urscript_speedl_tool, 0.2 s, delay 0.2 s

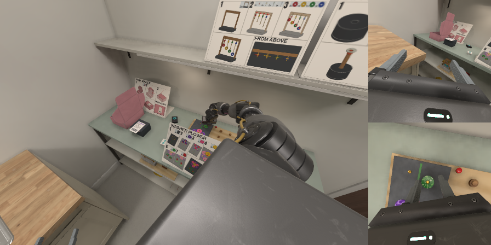R 200 754 736, 3 90 43, 100 0 -6, 44. L -497 662 22, -22 7 97, 97 5 22, 110. Base. Head -48 45. Camera 823, 0 71 71, 100 0 0

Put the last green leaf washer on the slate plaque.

speedl(in_tool([-0.048, 0.228, -0.044, -0.21, 0.08, 0.34]), a=5) # right
rq_move(153) # right
speedl(in_tool([0.000, 0.000, 0.000, 0.00, 0.00, 0.00]), a=5) # left
rq_move(0) # left
set_base([0.000, 0.000, 0.00])
set_head([0.00, 0.00])
